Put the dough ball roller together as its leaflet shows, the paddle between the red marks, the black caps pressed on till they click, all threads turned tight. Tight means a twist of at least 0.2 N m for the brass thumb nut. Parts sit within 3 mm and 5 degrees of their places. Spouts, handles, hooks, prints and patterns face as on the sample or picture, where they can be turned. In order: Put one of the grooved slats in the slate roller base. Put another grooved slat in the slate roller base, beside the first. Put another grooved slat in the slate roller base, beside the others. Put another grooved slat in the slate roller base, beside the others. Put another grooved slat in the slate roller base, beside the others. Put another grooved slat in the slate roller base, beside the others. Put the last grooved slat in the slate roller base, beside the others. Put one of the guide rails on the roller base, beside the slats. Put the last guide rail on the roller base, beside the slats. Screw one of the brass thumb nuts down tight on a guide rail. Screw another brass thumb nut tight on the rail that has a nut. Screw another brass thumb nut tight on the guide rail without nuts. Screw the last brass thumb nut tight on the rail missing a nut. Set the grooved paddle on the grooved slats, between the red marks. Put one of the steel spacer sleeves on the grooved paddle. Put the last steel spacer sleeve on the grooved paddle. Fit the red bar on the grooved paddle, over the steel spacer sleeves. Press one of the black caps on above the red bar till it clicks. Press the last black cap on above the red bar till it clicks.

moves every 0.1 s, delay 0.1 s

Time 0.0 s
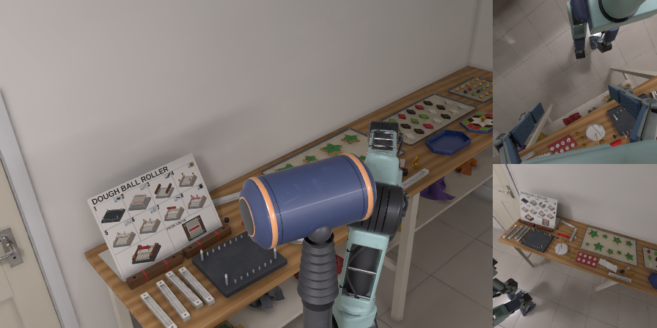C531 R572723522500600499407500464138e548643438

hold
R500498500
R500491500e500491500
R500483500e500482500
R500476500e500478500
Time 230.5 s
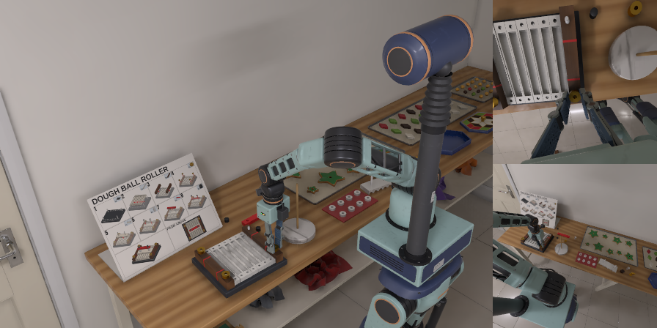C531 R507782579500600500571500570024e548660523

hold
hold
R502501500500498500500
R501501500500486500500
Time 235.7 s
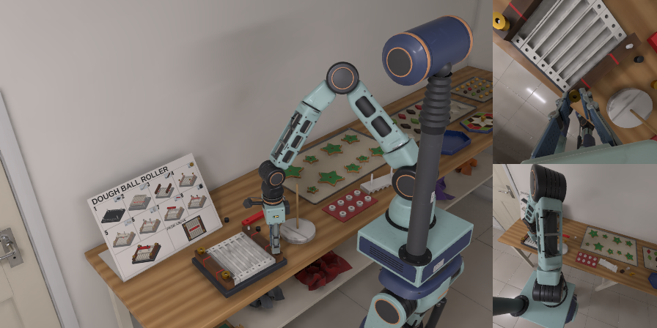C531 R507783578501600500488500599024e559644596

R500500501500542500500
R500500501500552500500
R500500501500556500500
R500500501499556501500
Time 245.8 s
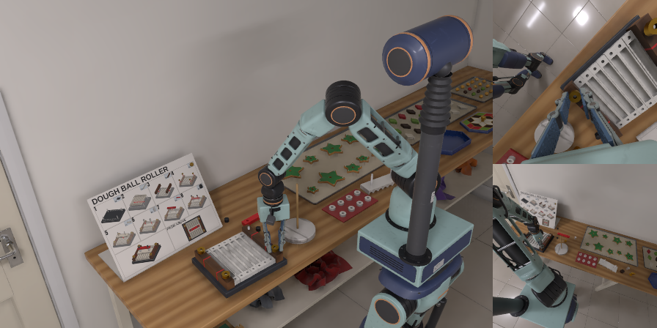C531 R507783579501600500400501498026e552644550

R500501501500556500500
R500501501500555500500
R500501500500551500500
R499501500500542500500
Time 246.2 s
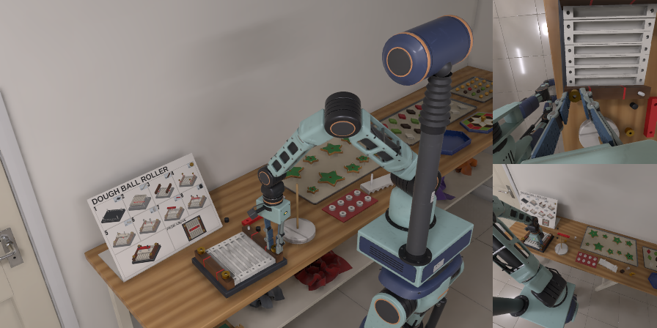C531 R507783579500600500432501573025e551648541

R499501500500529500500
R499501500500514500500
hold
hold
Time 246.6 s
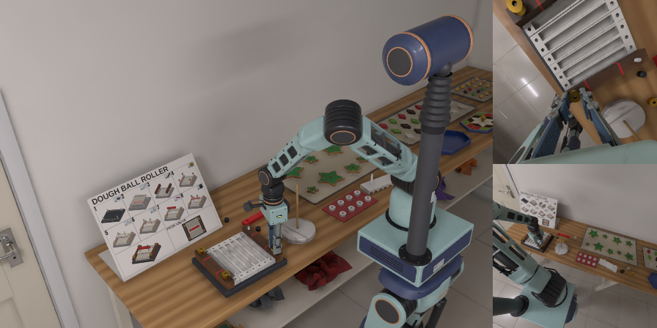C531 R507783579500600500468500595025e550650537

R500501500500501500512
hold
hold
hold
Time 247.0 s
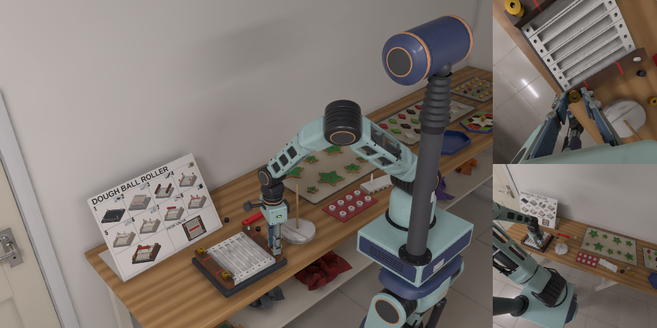C531 R506783579500600500469500595037e550650536

hold
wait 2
R500491500
R499480501e510493496
R497469505500497500500
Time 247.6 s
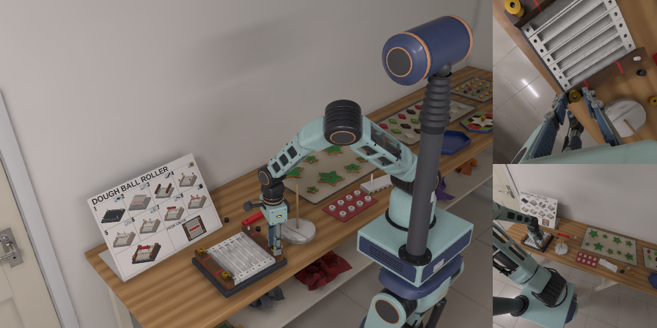C531 R507782579500600500469500595037e551649536

R492464510500493500500
R486468518500489499500
R482476523500486499500
R481486524500485500500
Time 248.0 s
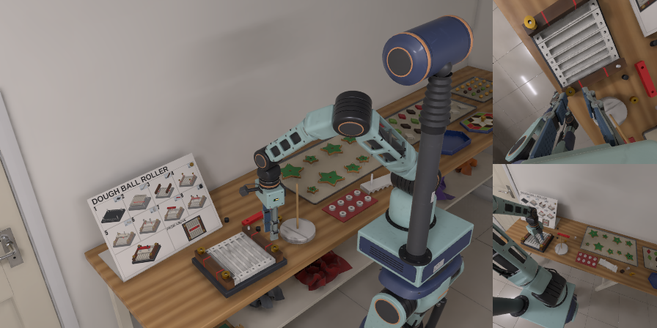C531 R503768583500600500460500592037e556645538

R484492525500484500503
R490498535501476500500
R495502547501468500500
R503507550500466501500
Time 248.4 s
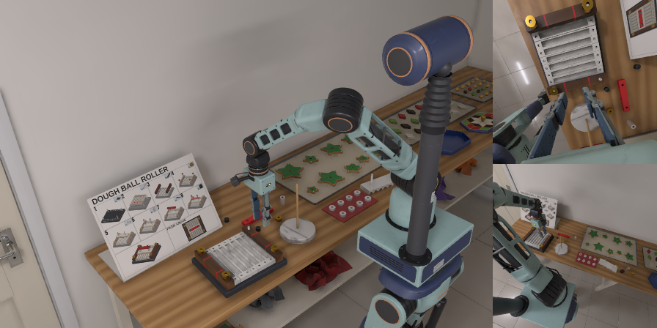C531 R496764595501600500436501577040e551646547

R510510546500468501500
R514509536501474501500e497501526
R513508528501479501500
R515511527501479500500
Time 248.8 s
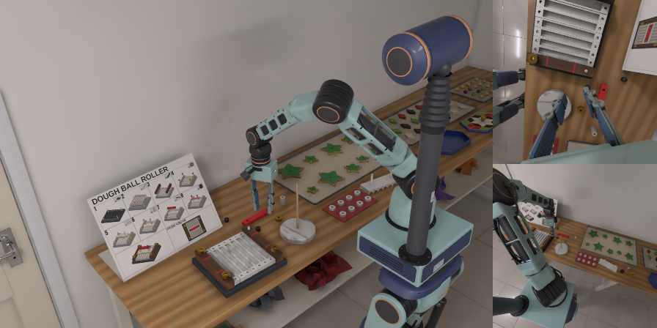C531 R499768614501600500409500541040e548647562

R517515532501477500500
R519523537500474500500
R520529537500474500500
R515531528501480500500
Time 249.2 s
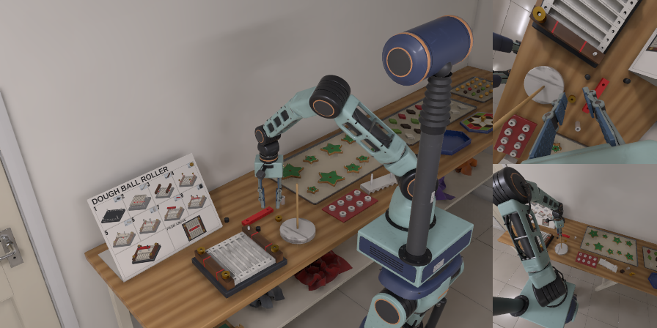C531 R506774628500600500400500507040e547648574

R509528517501487500500
R505521508500493500500
R502515504
R500507501
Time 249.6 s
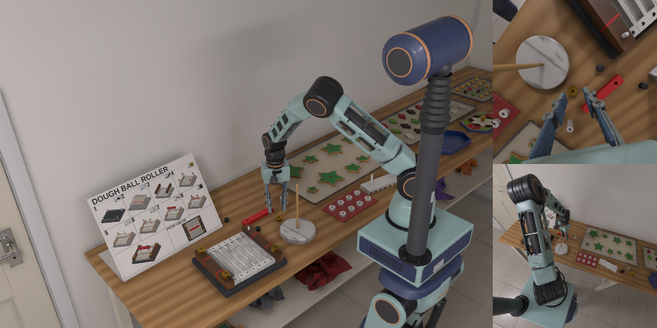C531 R511786636501600500401500485040e544654585

R500502500501500500500
hold
hold
hold
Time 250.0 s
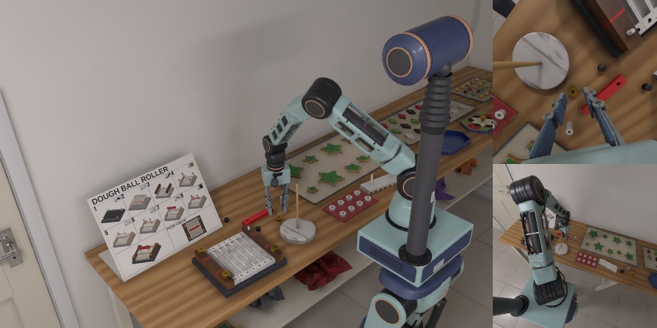C531 R511788637500600500401500485040e543655585

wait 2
R502508501
R504516502
R504518502499500500500
R501515500
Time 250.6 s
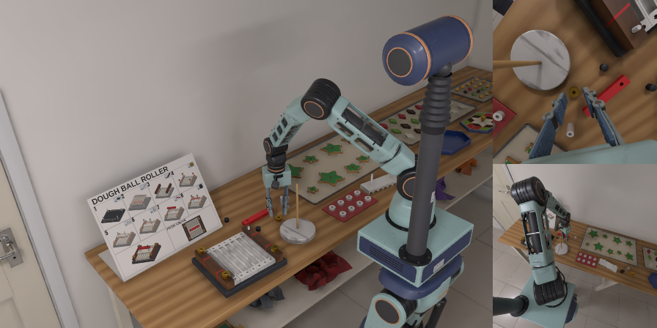C531 R512792637501600501401501485040e542656587

R501513500
R500511500
R500506500
hold
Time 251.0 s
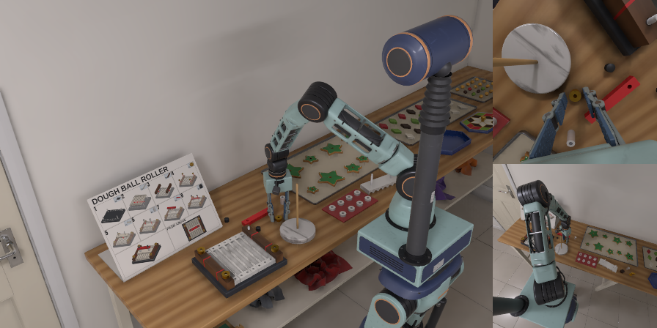C531 R513797637500600500401500485040e541659589

hold
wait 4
R500500500500500500473
hold
hold
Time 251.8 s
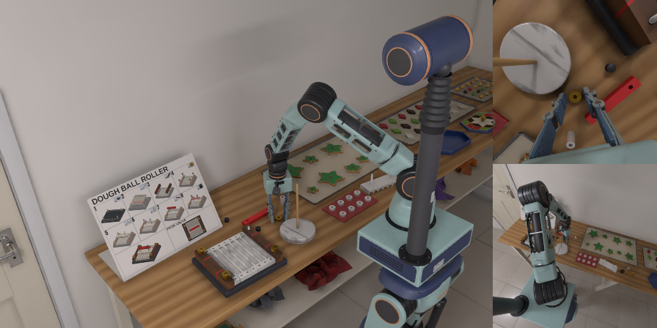C531 R513798637500600500401500485040e541660590

hold
hold
hold
hold
